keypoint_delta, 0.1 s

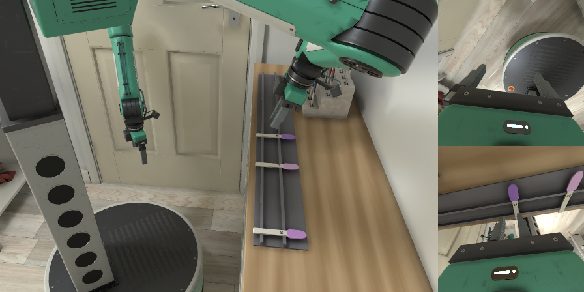R 155 514 764, -33 94 5, -11 1 -99, 27. L -308 886 1077, 0 100 0, 47 0 -88, 110. Camera 1412, 1 62 78, 100 -1 0

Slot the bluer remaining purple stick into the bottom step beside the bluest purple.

R510514486474490503474490503 L500500500500500500500500500
